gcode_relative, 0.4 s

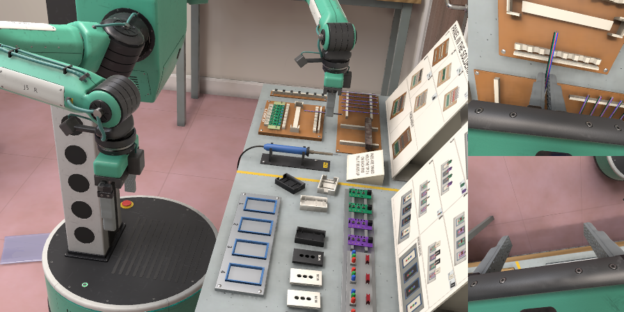R 207 -661 928, 0 0 -100, 0 100 0, 110. L 574 -11 831, 0 0 -100, -1 100 0, 5. Base. Camera 543 -1580 1621, -12 85 -52, 99 16 3

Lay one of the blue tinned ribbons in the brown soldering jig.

T2 G91 G1 X-52.9 Y-32.1 Z-9.9 A0.2 B0.3 C-0.5 S6.3
